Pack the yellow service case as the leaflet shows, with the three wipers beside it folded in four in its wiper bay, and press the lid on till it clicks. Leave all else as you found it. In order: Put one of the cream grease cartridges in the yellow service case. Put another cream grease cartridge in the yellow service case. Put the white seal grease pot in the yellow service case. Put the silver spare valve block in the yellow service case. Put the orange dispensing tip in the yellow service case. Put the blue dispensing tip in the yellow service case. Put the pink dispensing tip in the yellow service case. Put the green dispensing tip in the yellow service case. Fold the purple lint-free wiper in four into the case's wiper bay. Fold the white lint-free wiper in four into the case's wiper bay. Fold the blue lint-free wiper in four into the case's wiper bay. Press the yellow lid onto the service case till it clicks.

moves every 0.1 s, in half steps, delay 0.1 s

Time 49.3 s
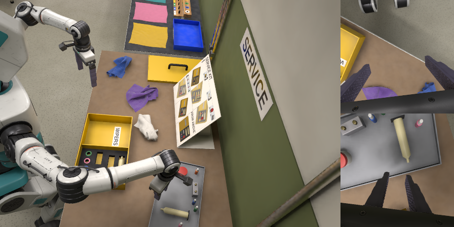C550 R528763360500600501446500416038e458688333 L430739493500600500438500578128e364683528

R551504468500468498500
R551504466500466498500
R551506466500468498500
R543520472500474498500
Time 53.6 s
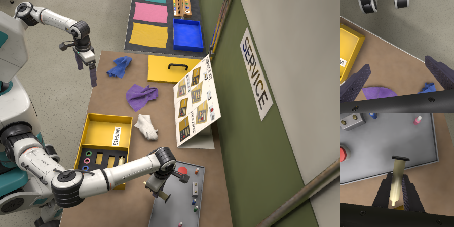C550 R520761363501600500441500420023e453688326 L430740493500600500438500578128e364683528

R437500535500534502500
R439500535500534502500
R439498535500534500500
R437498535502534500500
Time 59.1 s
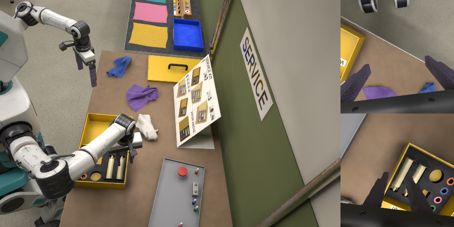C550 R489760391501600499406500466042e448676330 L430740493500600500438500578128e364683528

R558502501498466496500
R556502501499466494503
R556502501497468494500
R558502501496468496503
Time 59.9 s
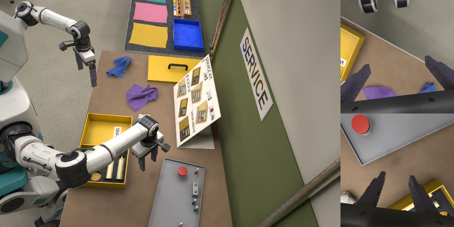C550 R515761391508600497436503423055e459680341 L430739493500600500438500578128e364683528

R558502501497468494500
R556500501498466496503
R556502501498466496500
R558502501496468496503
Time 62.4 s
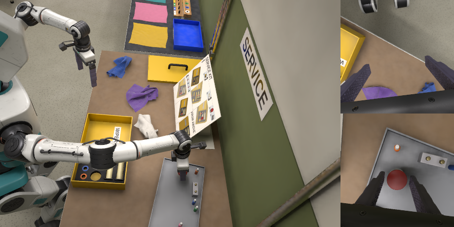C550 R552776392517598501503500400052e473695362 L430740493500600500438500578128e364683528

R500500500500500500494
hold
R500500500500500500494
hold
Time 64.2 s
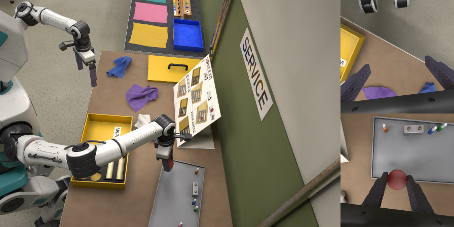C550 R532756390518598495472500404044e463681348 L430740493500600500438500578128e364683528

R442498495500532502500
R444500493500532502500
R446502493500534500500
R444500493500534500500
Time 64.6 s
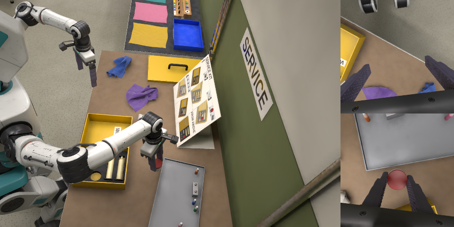C550 R518756388515598491447500415044e457677341 L430740493500600500438500578128e364683528

R444500493500532502500
R444500493500532502500
R444500493500534502500
R444500495500534500500
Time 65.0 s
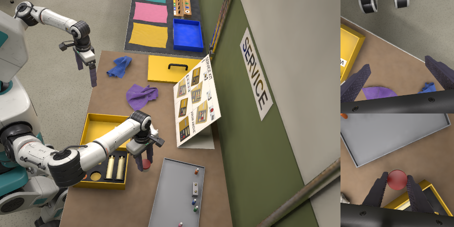C550 R508756387513598488430500429044e454675338 L430740493500600500438500578128e364683528

R444500493500534500500
R444500493500532500500
R444500495500532502500
R444500495500534502500
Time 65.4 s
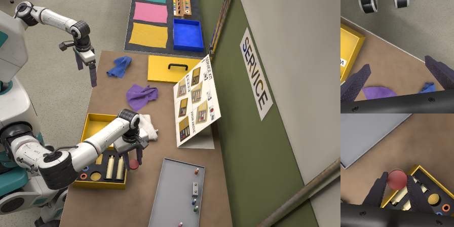C550 R494756386509598485413500451044e448672334 L430740493500600500438500578128e364683528

R444500495500534502500
R442500493500532500500
R442500493500532500500
R444500493500532500500
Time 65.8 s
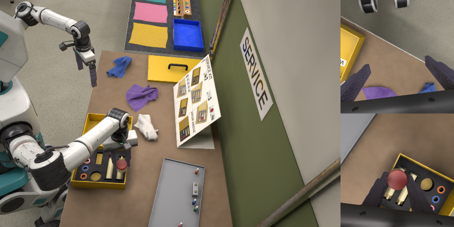C550 R481756384505598483403501474044e444670332 L430740493500600500438500578128e364683528

R444500495500534502500
R444500495500534502500
R444500495500532500500
R444500495500532500500
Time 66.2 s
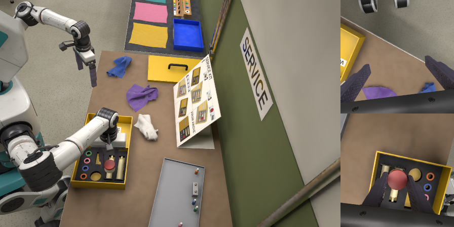C550 R469756383501598482400501499044e439667330 L430740493500600500438500578128e364683528

R444500495500532502500
R448506495500530502500
R454516496500526500500
R470540497500516500500
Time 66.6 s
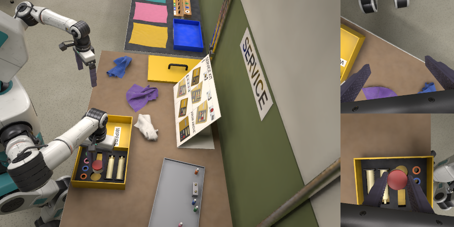C550 R458758383497598483402500521044e434665329 L430740493500600500438500578128e364683528

R488560499500508500500
R498554502
R500536500
R500516500
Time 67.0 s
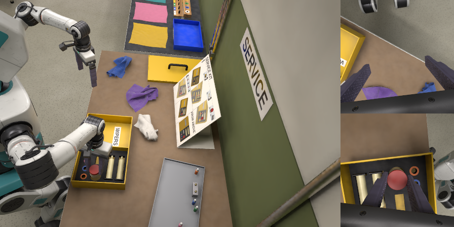C550 R456768382496598483403500525044e438666331 L430740493500600500438500578128e364683528

hold
R500500500
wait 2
R500502500
R500504500
R500508500
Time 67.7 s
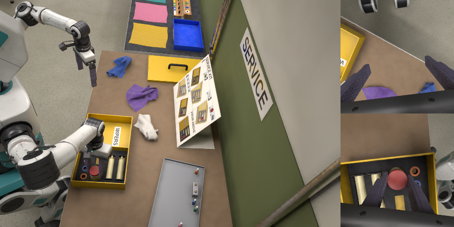C550 R456769382496598483403500525044e439667331 L430740493500600500438500578128e364683528

R500510500
R500510500
R500510500
R500512500
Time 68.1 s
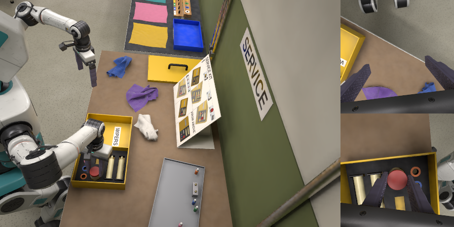C550 R456771382496598483403500525044e440667332 L430740493500600500438500578128e364683528

R500512500
R500512500
R500510502
R500510502
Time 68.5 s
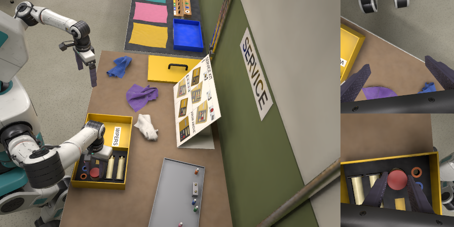C550 R456774382496598483403500525044e442668333 L430740493500600500438500578128e364683528

R500508500
R500504500502500500500
R500502500
hold
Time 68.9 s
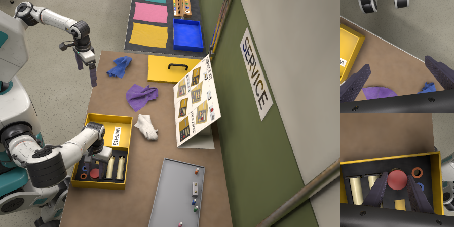C550 R456776382496598483403500525044e443668333 L430740493500600500438500578128e364683528

hold
R500500502500500500510
hold
hold
hold
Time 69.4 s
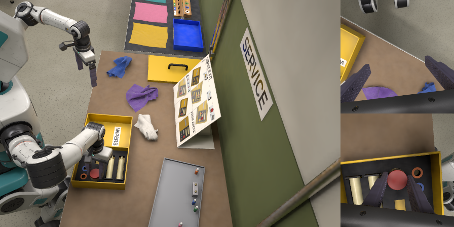C550 R456776382496599483403500525049e443668333 L430740493500600500438500578128e364683528

hold
hold
R500486498
R500470498
R504450498
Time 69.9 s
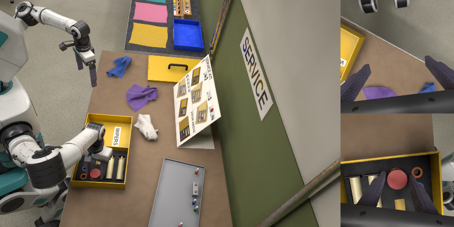C550 R456774383496599484403500525054e441668331 L430740493500600500438500578128e364683528

R512438497500500500495
R537448487
R564468479498500502494e498502496
R580484475e512508501
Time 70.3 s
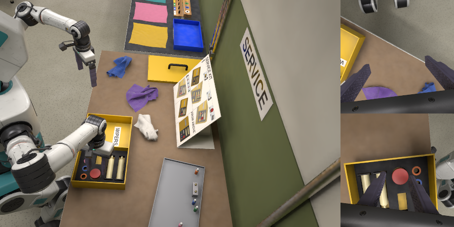C550 R462762381496599484403500525052e437667328 L430739493500600500438500578128e364683528

R587490473500498498500e516512499
R587496473502496498500
R587500473504494498500
R589504474504492498500
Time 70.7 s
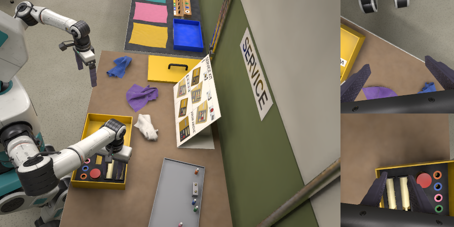C550 R478760376495599485403499524048e440670328 L430739493500600500438500578128e364683528

R589504474506492497497
R586506475506494497500
R586506475506494497500
R588504476504492496500
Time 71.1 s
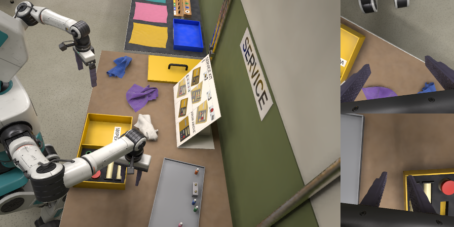C550 R500762369497599490402499518045e448678328 L430740493500600500438500578128e364683528

R589504474504492498500
R588504476506492499500
R588504476506494497500
R588504476506494497500
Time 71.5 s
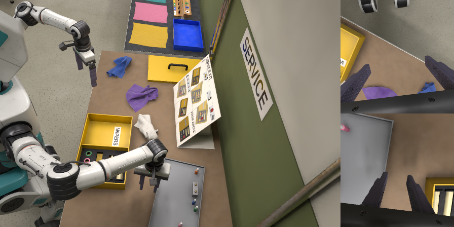C550 R519763363498600494401498512045e456683333 L430740493500600500438500578128e364683528

R588504478506492497500
R586504477506492497500
R580504479504494496500
R560502485504496496500
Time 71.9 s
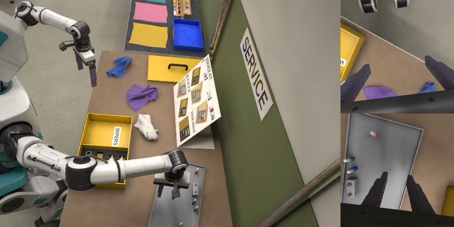C550 R537764357499600499400499508045e466689345 L430740493500600500438500578128e364683528

R539502495502496498500
R520500500
hold
R502498500500500498500
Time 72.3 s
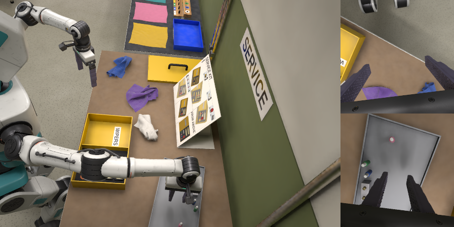C550 R544764356499600500400499505045e470693351 L430740494500600500438500578128e364683528

hold
hold
B501500500
B509500500
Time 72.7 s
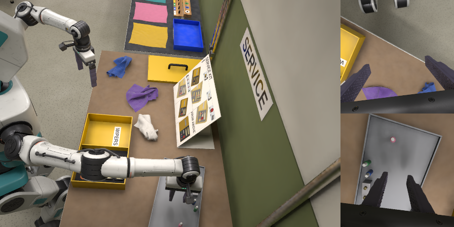C550 R544764356500600500400500505045e469693351 L430740493500600500438500578128e364683528

B524500500
B540500500
B550500500
B551500500
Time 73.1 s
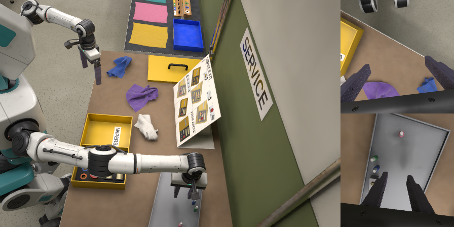C550 R554764363500600500400500505045e481693360 L439739501500600500438500578128e376683537

B545500500
B532500500
B515500500
hold
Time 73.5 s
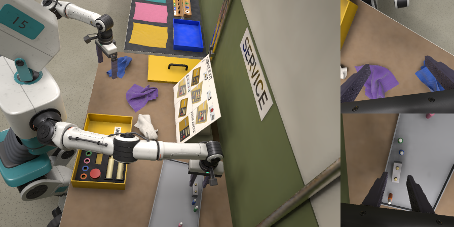C550 R568764374500600500400500505045e493693369 L453740512500600500438500578128e387683547

hold
hold
hold
hold
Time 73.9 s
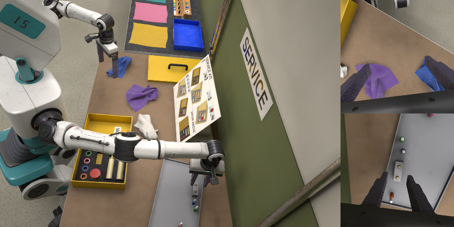C550 R567764374500600500400500505045e492693368 L453740511500600500438500578128e387683546

hold
R500506500
R498516500
R496530498
R496540498500500500495
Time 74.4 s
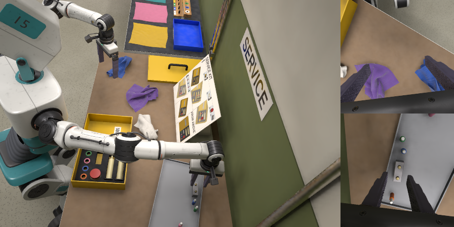C550 R567765374500600500400500505045e492693368 L453740512500600500438500578128e387683546

R498546498
R498542500500500500493
R500532500
R500520500
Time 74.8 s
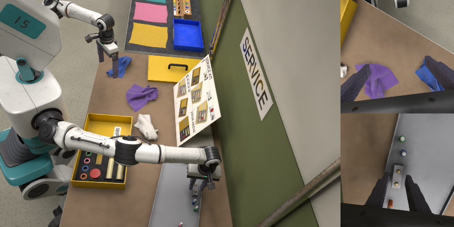C550 R566775373500600500400500505038e493696367 L453740512500600500438500578128e387683546

R500510500
hold
R500500500
hold
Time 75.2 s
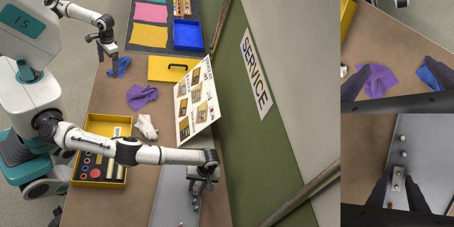C550 R566777373500600500400500505038e493697367 L453740512500600500438500578128e387683546

R500500500500500500491
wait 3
R500500500500500500492
hold
R500500500500500500492
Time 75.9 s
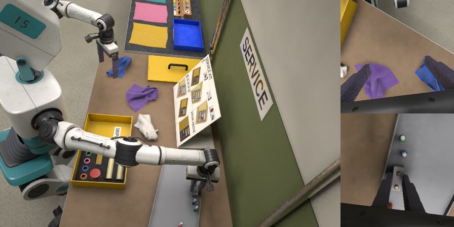C550 R566777373500600500400500505023e493697367 L453740512500600500438500578128e387683546

hold
R500500500500500500492
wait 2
R500486500
R500470500
R500446502
R496428504
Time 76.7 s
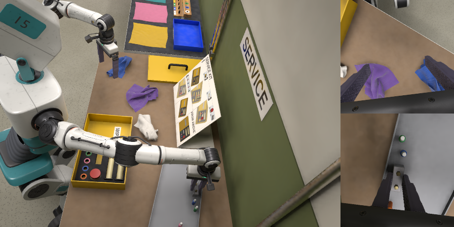C550 R566773373500600500400500505023e492694367 L453740512500600500438500578128e387683546

R475434514
R453452528
R435470536
R426480542
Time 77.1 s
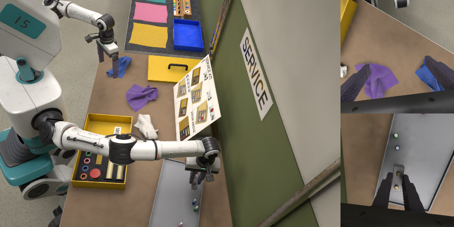C550 R561761377500600500400500505023e487687362 L453740512500600500438500578128e387683546

R422490545
R420496547502498502500
R420500547e469496461
R420500545500498502500
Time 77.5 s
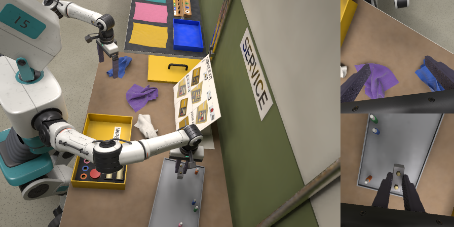C550 R543759388501600500400501504023e477682350 L453740512500600500438500578128e387683546

R420500545500498502500
R420500545
R420498547502498502500
R422498547
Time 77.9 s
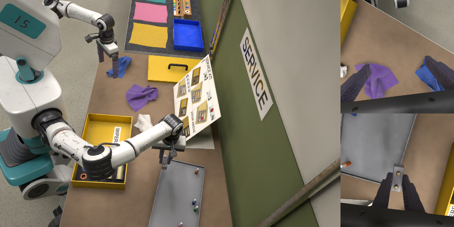C550 R525759398501600500400501503023e471680346 L453740512500600500438500578128e387683546

R422498547500498500500
R422500545500498500500
R422500545
R422498545502498502500
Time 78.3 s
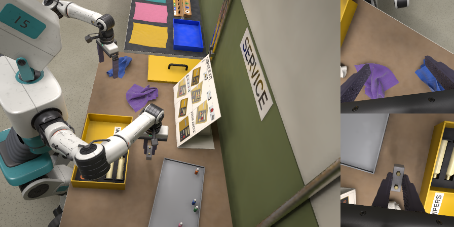C550 R508759408501600499400501502023e468676346 L453740512500600500438500578128e387683546

R422498545
R420500545500498502500
R424500546
R430498542502498502500
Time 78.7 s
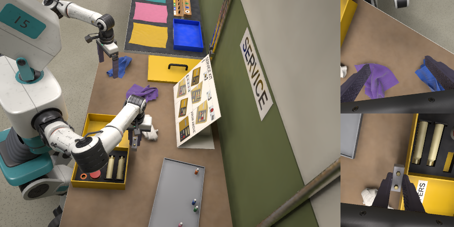C550 R493759417501600499400501501023e467671349 L453740512500600500438500578128e387683546

R447498532
R466500519
R485500511
hold
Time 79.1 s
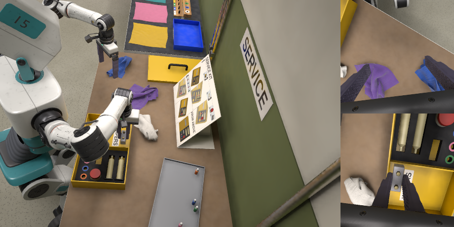C550 R481759424500600500400500500023e467666354 L453740512500600500438500578128e387683546

hold
hold
B498500500
B490500500
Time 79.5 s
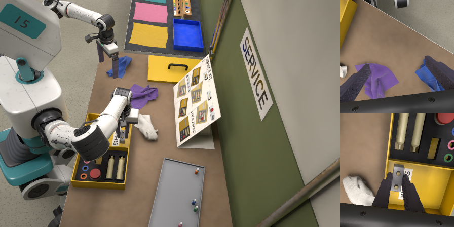C550 R481759424500600500400500500023e467667354 L453740512500600500438500578128e387683546

B476500500
R496498498 B461500500
B451500501
B448500501
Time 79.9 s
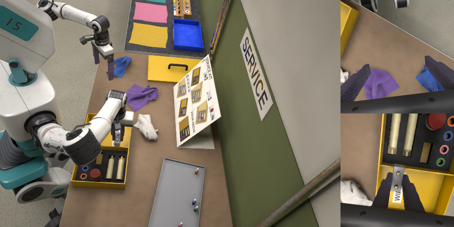C550 R474759418499600500400499500023e460667349 L446740506500600500438500578128e380683540

B452500500
B464500500
B480500500
hold
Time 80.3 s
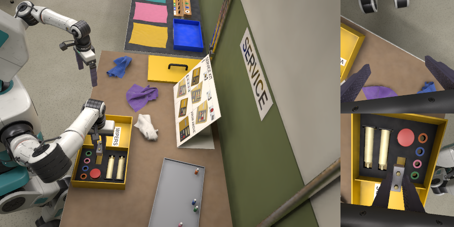C550 R456758405500600501400500500023e442667335 L428739492500600500438500578128e362683527

hold
hold
hold
hold
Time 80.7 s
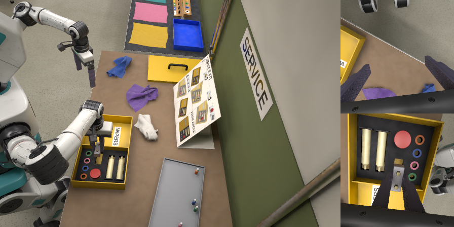C550 R457759405500600500400500500023e443667335 L428740493500600500438500578128e362683527

hold
R500506500
R498514498
R498526498
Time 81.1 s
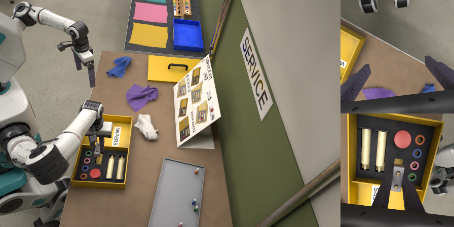C550 R457760405500600500400500500023e443667335 L428740492500600500438500578128e362683527

R498536498
R498540498
R498538500
R500530500
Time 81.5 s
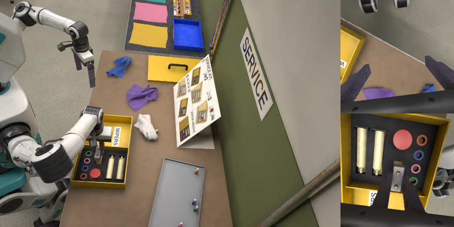C550 R456767404500600500400500500023e446668337 L428740492500600500438500578128e362683527

R500518500
R500508500
hold
hold
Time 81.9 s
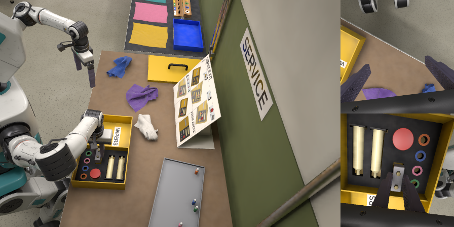C550 R456771404500600500400500500023e447668339 L428740492500600500438500578128e362683527

hold
hold
hold
hold
R502498502
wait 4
R498504498
R498506498
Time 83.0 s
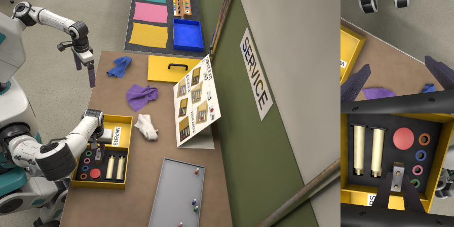C550 R457771405500600500400500500023e448668339 L428740492500600500438500578128e362683527

R500508500
R500510500
R500512500
R500512500
